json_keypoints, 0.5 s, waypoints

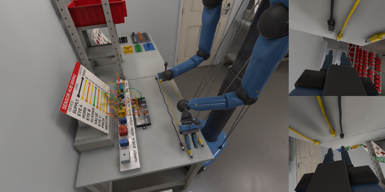R 344 -304 73, 2 -80 -59, 100 -2 5, 28. L 338 350 74, 0 80 -60, -100 -4 -5, 28. Base. Camera 598 640 814, -7 -70 -71, -98 17 -7
{"right": {"points": [341.6, -207.8, 144.1, 320.0, -303.9, 71.6, 367.7, -304.7, 74.2]}, "left": {"points": [338.2, 253.7, 146.1, 314.3, 349.1, 73.2, 362.0, 350.9, 75.6]}, "base": [0.0, 0.0, 0.000]}

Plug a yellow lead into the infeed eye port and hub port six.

{"right": {"points": [345.5, -205.0, 86.6, 321.3, -303.2, 17.8, 369.0, -303.2, 17.6]}, "left": {"points": [344.6, 253.4, 85.9, 317.8, 350.9, 17.0, 365.5, 352.2, 16.9]}, "base": [0.1, 0.0, 0.000]}
